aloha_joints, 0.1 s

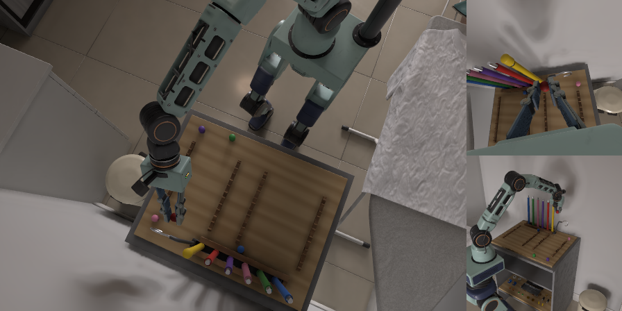R joints 19 33 16 84 26 38 -46, 715 13 287, 50 34 -79, 39 -91 -14, 21. Torso joints 394. Base. Camera 647 159 1100, -17 -14 -97, -60 80 -1
[0.334, 0.580, 0.271, 1.466, 0.456, 0.661, -0.798, 0.15, 0.394, 0.000, 0.000, 0.000]

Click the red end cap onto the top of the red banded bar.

[0.252, 0.536, 0.253, 1.401, 0.434, 0.737, -0.665, 0.00, 0.394, 0.000, 0.000, 0.000]
